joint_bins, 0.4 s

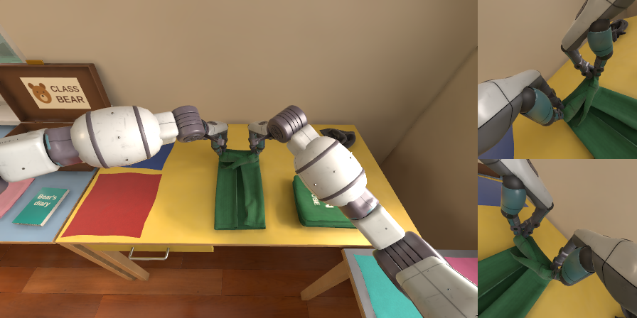R joints 58 25 -36 104 28 -76 20, 765 -68 857, 6 2 -100, 93 37 7, 0, tips 21 46 154, 32 64 155, 5 62 155. L joints 95 43 -89 104 41 -53 53, 764 75 858, 6 -3 -100, -93 37 -7, 0, tips 21 -47 154, 31 -64 156, 5 -60 154. Torso joints 465. Base. Head 0 48. Camera 203 0 1422, 67 0 -74, 0 -100 0

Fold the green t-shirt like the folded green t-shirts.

111 137 129 159 120 121 140 0 128 128 128 128 128 128 128 128 128 120 139 129 158 110 115 146 0 128 128 128 128 128 128 128 128 128 129 128 128 128 128 128
